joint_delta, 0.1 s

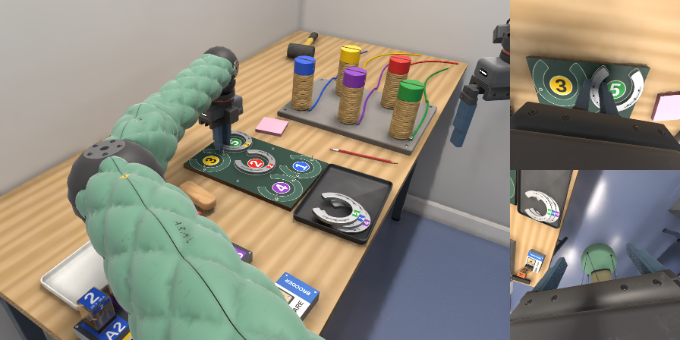R joints 96 41 -83 120 -81 97 -100, 635 -88 263, 0 0 -100, 0 -100 0, 110. L joints 79 29 -81 52 80 -87 64, 1038 316 26, 0 0 -100, 67 -75 0, 17. Torso joints 612. Camera 142 364 592, 80 -12 -59, -14 -99 1

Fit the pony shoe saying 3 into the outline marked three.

L502500501500500497498483
